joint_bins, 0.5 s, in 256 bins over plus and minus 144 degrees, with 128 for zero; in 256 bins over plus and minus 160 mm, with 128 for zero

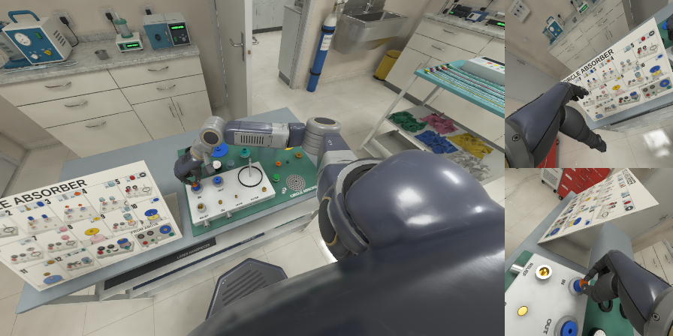R joints 34 70 -88 90 82 -56 -20, 478 -11 105, 0 0 -100, 31 95 0, 0, tips 15 36 124, 16 55 126, 7 45 63, -10 43 56, -22 42 51. L joints -91 -67 146 124 83 -114 16, 319 371 309, 0 0 -100, -100 0 0, 96, tips 15 12 123, 21 -106 124, 4 -106 125, -13 -107 122, -28 -104 102. Torso joints 558. Base. Head -30 54. Camera 96 -36 630, 51 -30 -81, -50 -86 0

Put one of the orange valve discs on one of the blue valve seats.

130 127 126 131 125 132 128 1 128 128 128 128 128 128 128 128 128 128 128 128 128 128 128 128 128 128 128 128 128 128 255 128 128 128 128 128 128 128 128 128 128 128 128 128 128 128 128 128 128 128 128 128
